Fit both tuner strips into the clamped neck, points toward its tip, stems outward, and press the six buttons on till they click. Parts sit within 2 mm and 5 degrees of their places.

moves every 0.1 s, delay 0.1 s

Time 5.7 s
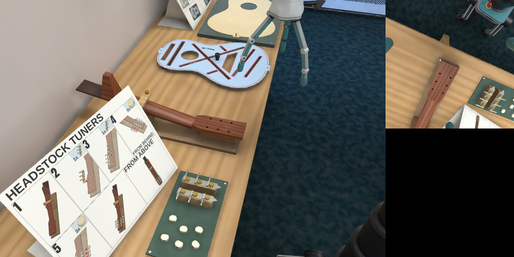C544 R555632447500600500460500408175t500404700i583548700m417548700e627532491

R501499498
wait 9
Rt500506500i495497500m505497500
Rt500512500i490494500m510494500
Rt500512500i490494500m510494500
Rt500511500i491495500m509495500
Rt500511500i490495500m510495500
Rt500511500i491495500m509495500
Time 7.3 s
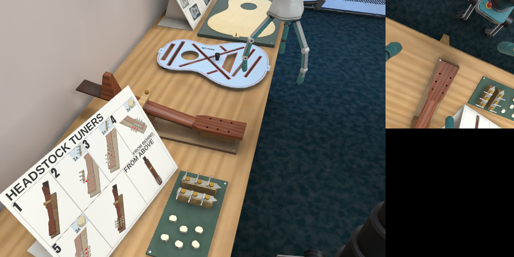C544 R555632447500600500460500408151t500418700i571541700m429541700e627532491

Rt500511500i491495500m509495500
Rt500511500i491494500m509494500
Rt500511500i491494500m509494500
Rt500511500i490494500m510494500
Rt500511500i490495500m510495500
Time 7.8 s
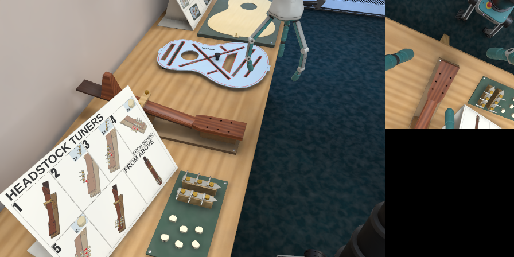C544 R555632447500600500460500408115t500437700i556532700m444532700e627532491

Rt500511500i490495500m510495500
Rt500512500i490494500m510494500
Rt500512495i490494500m510494500
Rt500512483i490494490m510494490
Rt500512472i490494479m510494479
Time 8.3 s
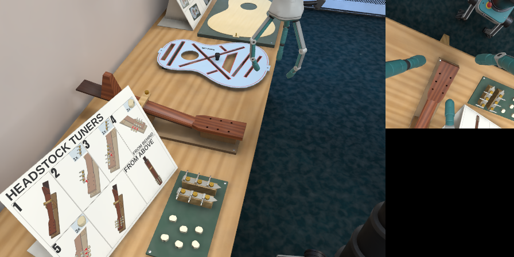C544 R555632447500600500460500408079t500456699i540523700m460523700e627532491

Rt500511475i490494470m510494470
Rt500511485i491495478m509495478
Rt500504495i492495489m508495489
Rt500503499i498499498m502499498
Ri499500500m501500500
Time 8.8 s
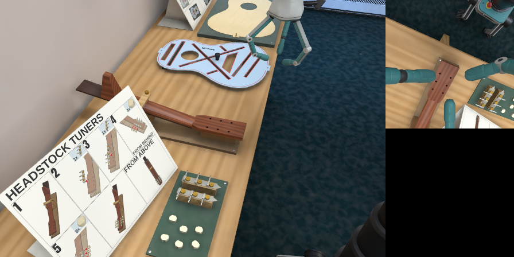C544 R555632447500600500460500408040t500475667i523513668m477513668e627532491

Rt500506498i495497497m505497497
Rt500502500i498499500m502499500
Rt500505498i494496498m506496498
Rt500499501i501501501m499501501
hold
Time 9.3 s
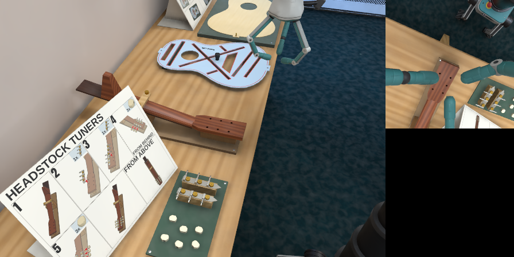C544 R555632447500600500460500408031t500478666i519511667m481511667e627532491

hold
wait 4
R501498497
hold
hold
hold
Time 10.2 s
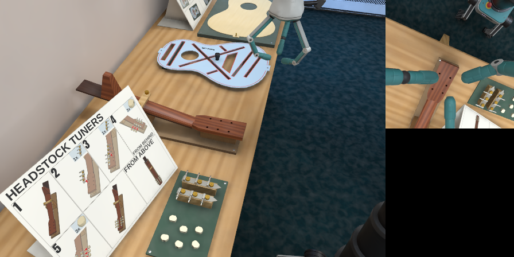C544 R555631447500600500460500408033t500478667i520512667m480512667e627532491

hold
B501505500
B504517500
B507532500
B510545500
B511552500
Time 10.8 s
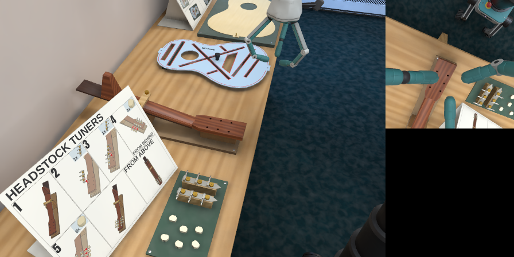C544 R552632443499600499460498408033t500478667i520512667m480512667e622532484

B511553500
B510547500
B508535500
B505520500
hold
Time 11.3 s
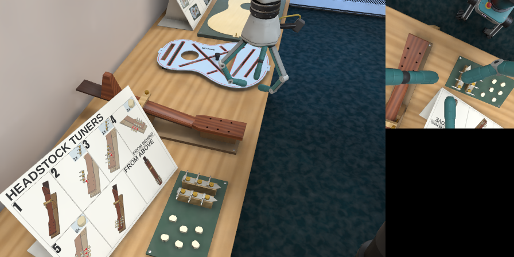C544 R534631416500600501461501408033t500478667i520512667m480512667e607532462

hold
hold
hold
hold
hold
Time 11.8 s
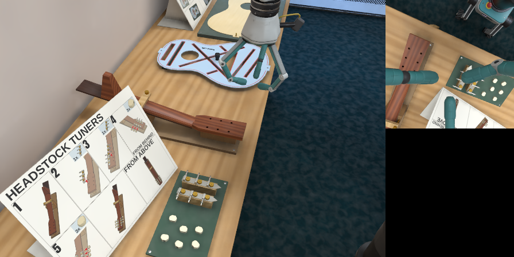C544 R535632420500600499460499408033t500478667i520512667m480512667e608533463

hold
hold
hold
R501499500
hold
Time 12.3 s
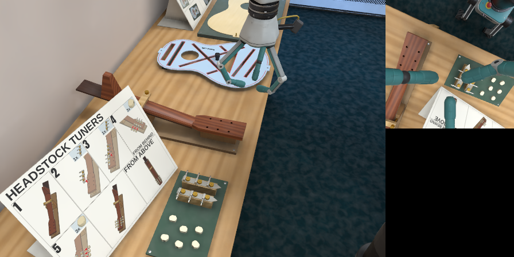C544 R534631417500600500460500408033t500478667i520512667m480512667e607532462

hold
hold
hold
R501499499
R501498501
R502498505500501501500
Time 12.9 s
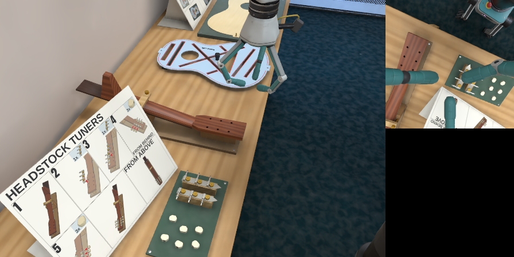C544 R534631418500600500460500408033t500478667i520512667m480512667e607532462

R503497510501502501500
R505496515501503501500e518502504
R507495519501504502500e522502504
R508494523501504502500e527503505
R510494526501505503500e531506507
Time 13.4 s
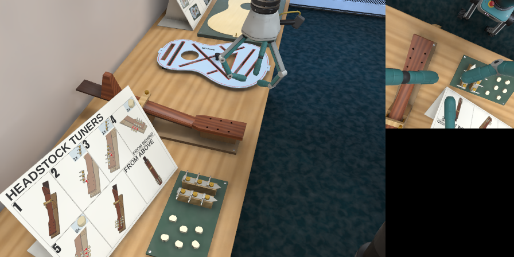C544 R535631423499600500458500409033t500478667i520512667m480512667e612533463

R512494530501505503500e534508507
R514495532500506503500e538511508
R516496534500506503500e540514508
R518498534499506503500e542517508
R520500533498506503500e543521508
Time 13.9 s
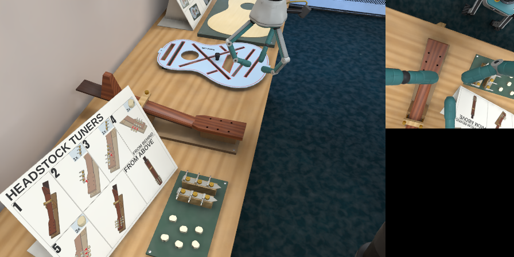C544 R540629436494600500451497413033t500478667i520512667m480512667e625535465

R521502531497506504500e544526508
R521505528496505504500e544531509
R521509525496504504500e542536509
R519513520495503504500e539540509
R517517515494501504500e535546509
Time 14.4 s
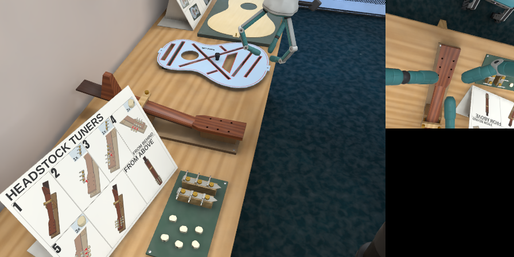C544 R548630449488599496445490417033t500478667i520512667m480512667e643545468

R513520509493500504500e530550509
R509524502492498505500e525553508
R504526495491496505500e518556508
R499528488491493505500e510558508
R493528481491491505500e502561509
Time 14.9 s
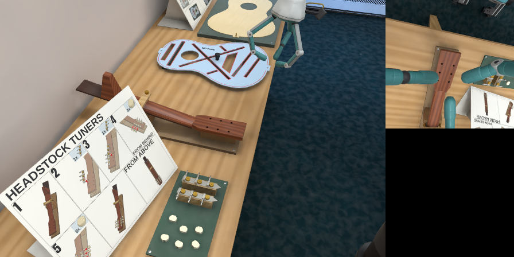C544 R553639452481597485447477419033t500478667i520512667m480512667e654565471

R487528475492489505500e492558510
R481526468492486505500e484554509
R478525462493484505500e476546508
R475522457494482505500e470544506
R473519454495480505500e464537506
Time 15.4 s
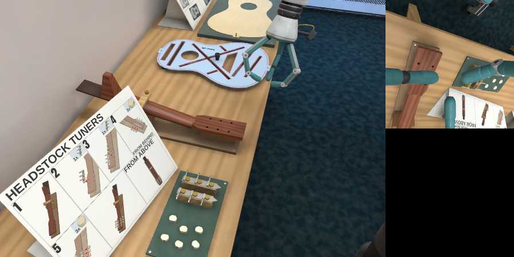C544 R548650442478593470462464415033t500478667i520512667m480512667e651589475

R472516451497479505500e458532505
R471513449499477505500e452527504
R472510448500476505500e450520503
R474507448502475505500e448512502
R477505450504475504500e445506500
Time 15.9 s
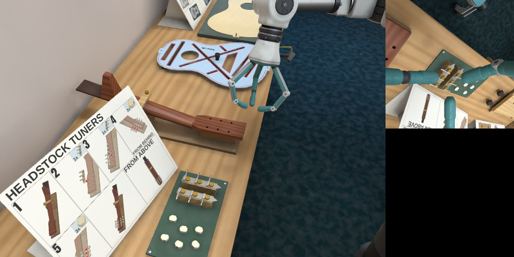C544 R536657422483590460492459409033t500478667i520512667m480512667e632604477

R480504452506475504500e446500499
R482503456507476503500e445493497
R485502460508476503500e447489495
R487501465510477503500e450485494
R489501470511478503500e452481492
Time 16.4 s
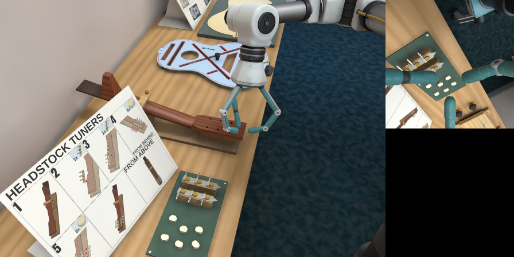C544 R528660404492593463526466410033t500478667i520512667m480512667e608604477

R491501475512479502500e456477492
R492501480512480502500e460475491
R493501484512482502500e464473490
R495501488512483502500e469474490
R496500492512485501500e472473490
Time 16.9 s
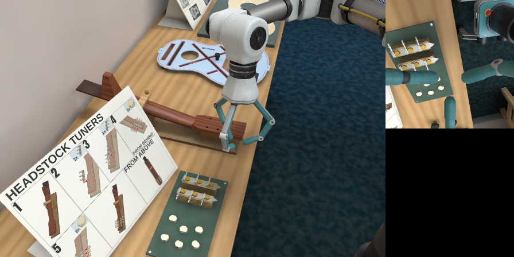C544 R524661395499597477552481417033t500478667i520512667m480512667e589595473

R496500495512487501500e475475490
R496499497511489501500e479477490
R497499499510490501500e484480492
R498498500508492500500
R499500500507493500500
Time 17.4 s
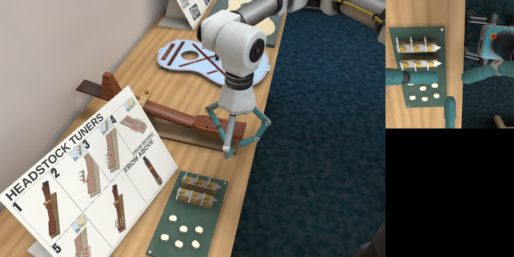C544 R522661394500600492567494426033t500478667i520512667m480512667e578585469

R499499500505495500500
R499499500504497500500
hold
R500499499
Re503491501
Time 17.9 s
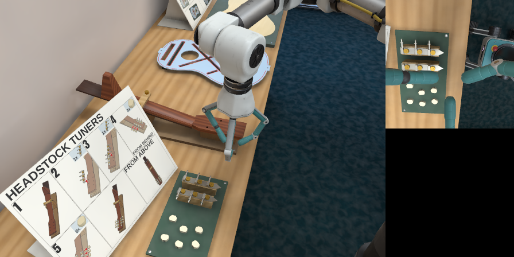C544 R522661395500600499572499431033t500478667i520512667m480512667e574582467

Re503491502
hold
hold
R493506496
R484515494
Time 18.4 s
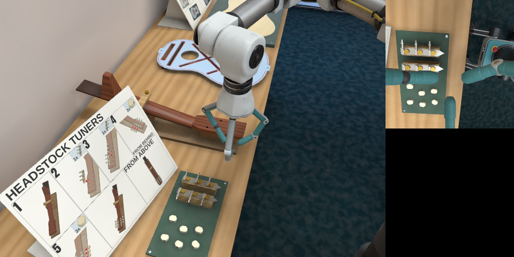C544 R522661395500600500572500431033t500478667i520512667m480512667e574581466

R473527492
R465535491
R462541490
R462545489e475522481
R466547490
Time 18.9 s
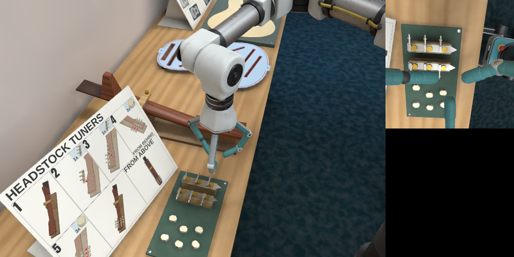C544 R511672393501600500572499431033t500478667i520512667m480512667e565586461

R472548492
R481543494500499502500
R490536496
R496523498
hold
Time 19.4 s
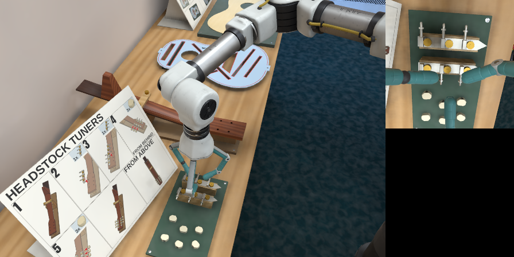C544 R501691390501600500572499431033t500478667i520512667m480512667e558595454

hold
hold
hold
R501511498
R501522498
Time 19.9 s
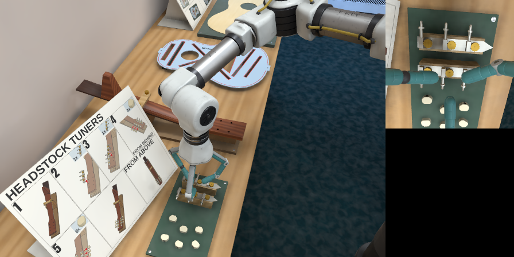C544 R500694390500600500573500431033t500478667i520512667m480512667e557597454

R501529498
R500527498
R501519499
hold
hold
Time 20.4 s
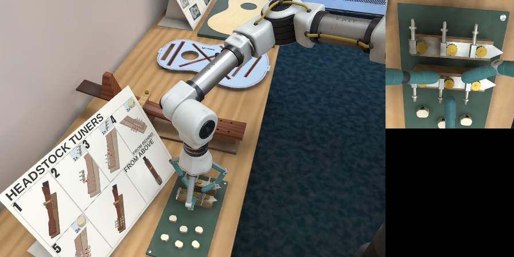C544 R500704390500600500573500431033t500478667i520512667m480512667e557602452

hold
R500499499
hold
Rt500505501i496498501m504498501
hold
Rt500505500i496497500m504497500
Rt500498500i496497500m504497500
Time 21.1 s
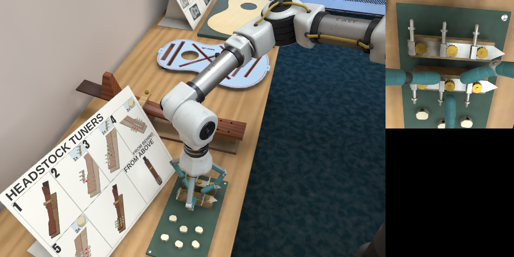C544 R500704390500600500573500431026t500481668i517510668m483510668e557603452

R501499498t500498499i496497500m504497500
Ri496497500m504497500
Ri495497500m505497500
Ri495498500m505498500
Ri495498500m501500500
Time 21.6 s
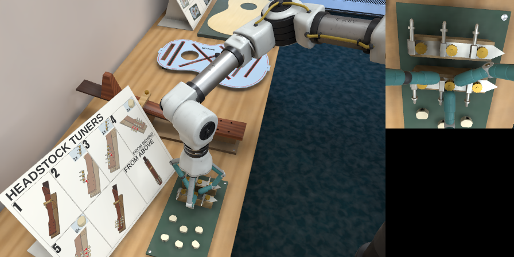C544 R500704390500600500573500431018t500479667i511506668m489506668e557603452

Rt500502499i498499498m502499498
Rt500506497i495497496m506497496
Rt500507496i493496494m509495494
R500495499t500503499i496498498m506497498
R501488499m505498498
R501477500t500502499i495498497m505497497
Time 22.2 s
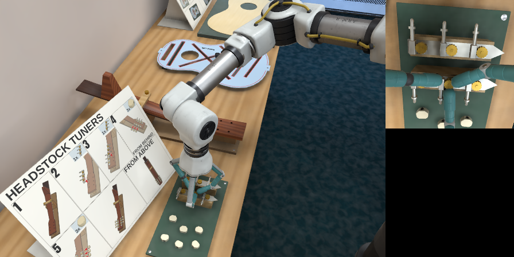C544 R500704390500600500573500431012t500483666i509504667m491505667e557603452

R501466500t500504498i494497497m506497497
R505460509m506497496e509478512
R509458524t500505498i493496496m507497496e520475521
R515462542t500506497i492496495m508496495e533475530
R521470557m509496495
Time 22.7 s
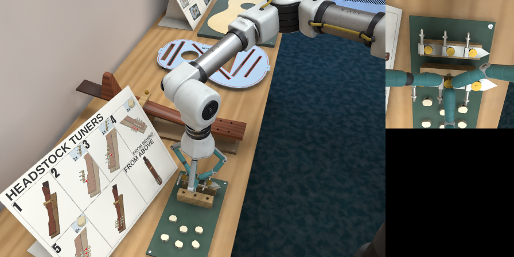C544 R501690395500600500573500431012t500482666i509504667m491505667e560596456

R524480566t500507496i491495494m509495494
R525487571i490494494m510495494
R525492571t500508496
R525495570
R523497565
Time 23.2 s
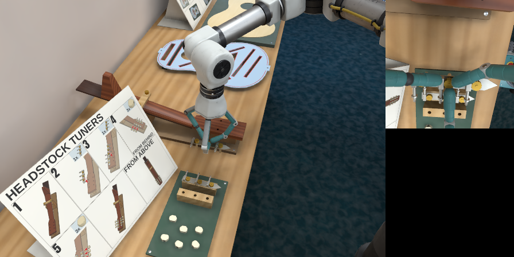C544 R511684422499600499573500431012t500483666i509504667m491505667e580590470

R520499558e543498515
R517502547501500499500e534497511
R513506535
R508508522
R504505511
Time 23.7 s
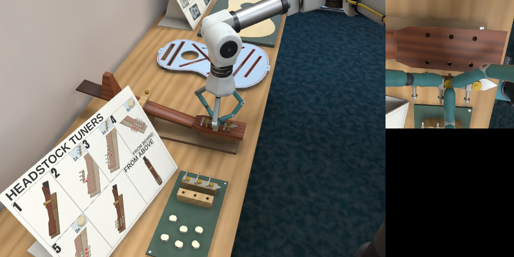C544 R518685443500600500573500431012t500483666i509504667m491505667e597589476

hold
hold
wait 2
R501499498501501501500
R500500498503501502500
R500501498503501502500
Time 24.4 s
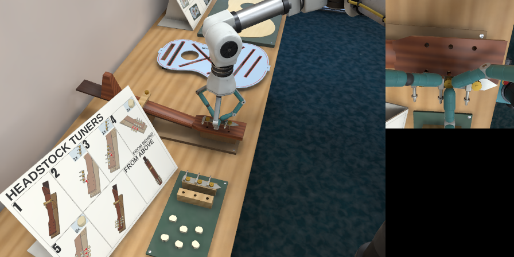C544 R519686445500600500572500431012t500483666i509504667m491505667e599590477

R500503498
R500504498
R501505498
R501505499
R501506499
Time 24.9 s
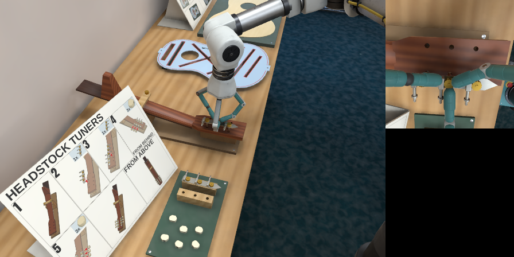C544 R519688445499600503572503431012t500483666i509504667m491505667e598590477

R500506499
R500505498
R500505498
R501505499
R501505499
